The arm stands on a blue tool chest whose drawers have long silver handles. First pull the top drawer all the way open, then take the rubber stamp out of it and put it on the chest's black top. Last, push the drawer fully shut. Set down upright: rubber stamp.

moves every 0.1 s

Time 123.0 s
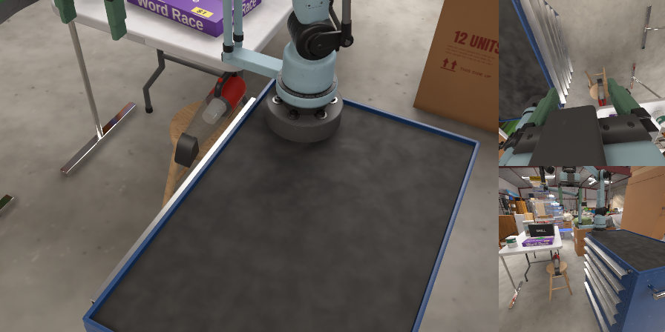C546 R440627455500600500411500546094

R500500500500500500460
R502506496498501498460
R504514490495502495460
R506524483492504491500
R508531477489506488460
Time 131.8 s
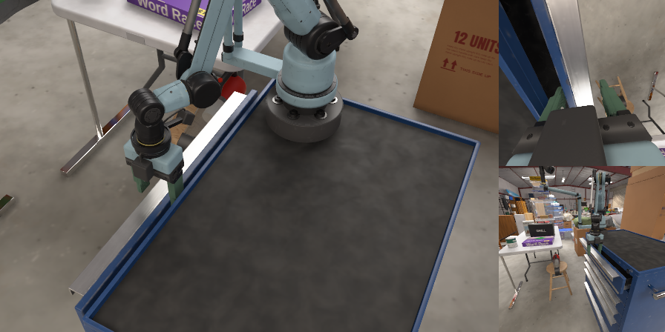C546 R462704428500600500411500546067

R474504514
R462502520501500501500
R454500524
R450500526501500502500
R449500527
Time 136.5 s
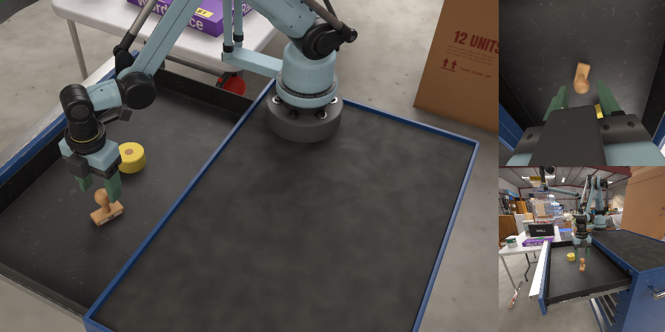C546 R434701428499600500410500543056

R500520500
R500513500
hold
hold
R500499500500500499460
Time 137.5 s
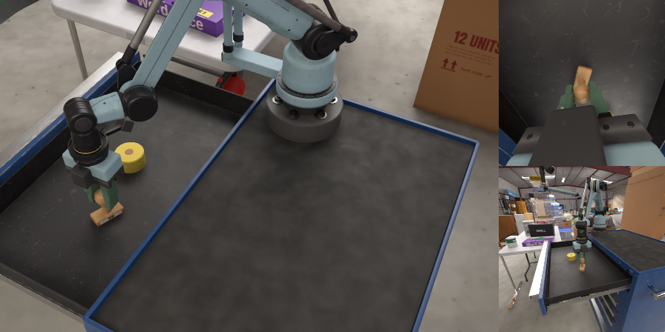C546 R434708428500600500410500543030

hold
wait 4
R500487500
R500472500
R503457498
R506448497
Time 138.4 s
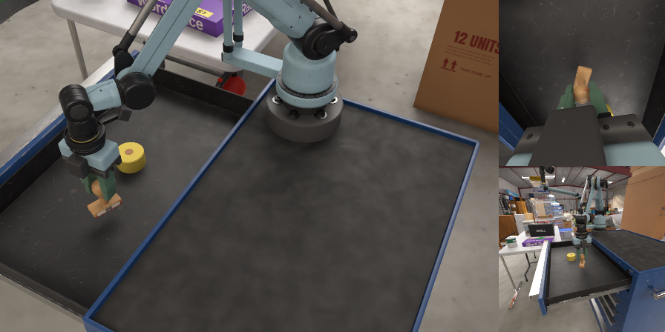C546 R434699428500600500410500543030

R509443495
R512443494
R521449489
R531458484
R543474478
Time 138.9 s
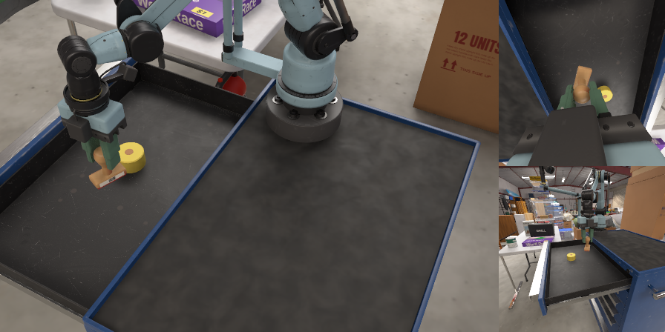C546 R443673423500600500410500543030

R549489475
R554498472
R554501472
R554502473
R553503473
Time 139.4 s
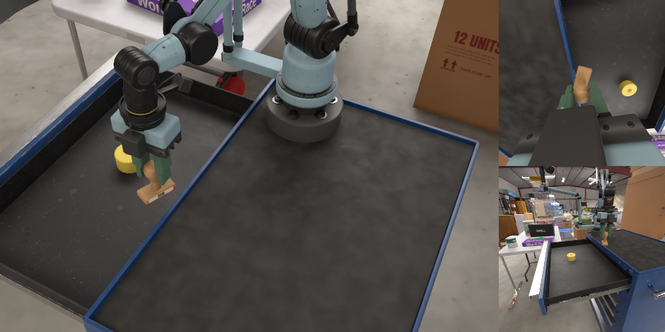C546 R467671410500600500410499543030

R553505473
R548508475
R536515482
R522520489
R509516495
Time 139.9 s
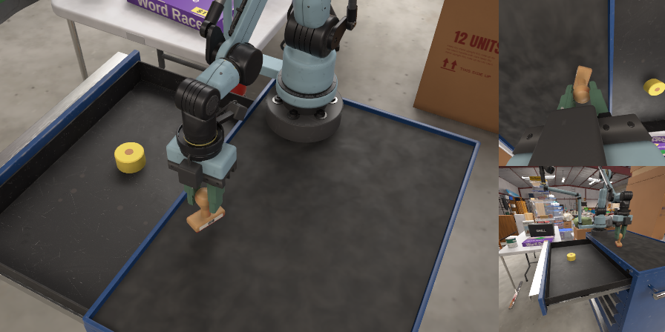C546 R488677400500600500410500543030

hold
hold
hold
R500504500
R500509500
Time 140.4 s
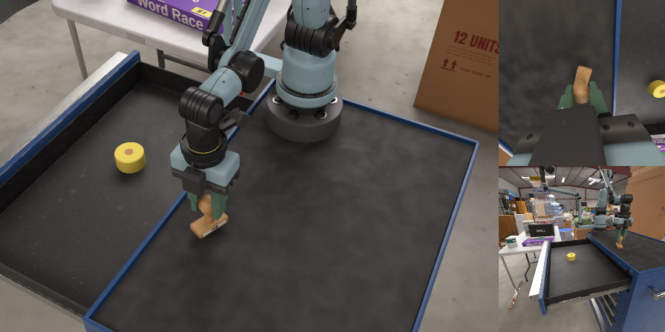C546 R488679400500600500410500543030

R500509499
R500506499500500500524
R500503500
hold
hold
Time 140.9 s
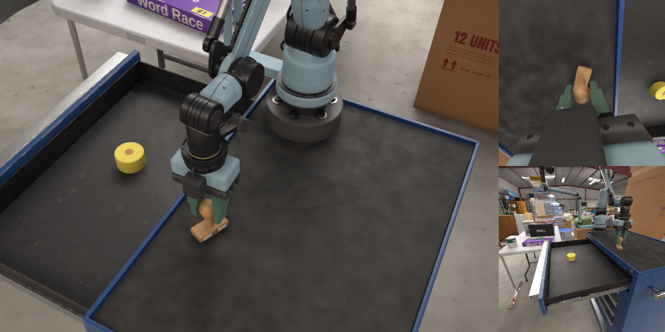C546 R488681400500600500410500543040

hold
hold
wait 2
R500485500
R499470501500499500500
R491463507500496500500
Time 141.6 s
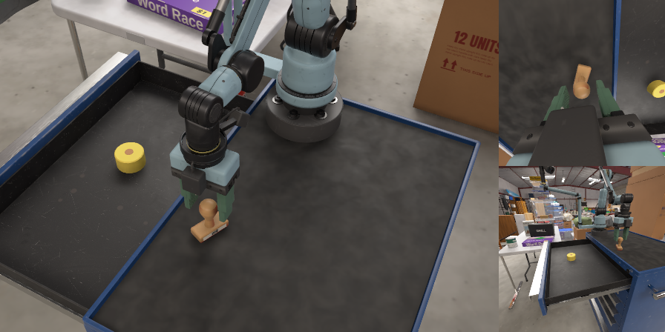C546 R488678400500600500410500543054

R481469514501492501500
R467485523502487501500
R457500529503482501500
R450509534503480501500
R449511535503479502500
